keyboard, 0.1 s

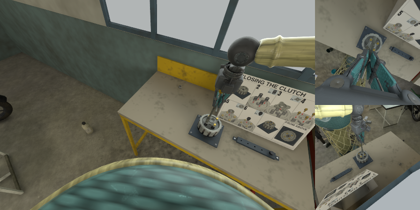R 267 448 391, 1 100 0, 93 -1 -36, 8. Base. Camera 728, 0 77 63, 100 0 0

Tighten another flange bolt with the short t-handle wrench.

> d1 f1 e12 x8
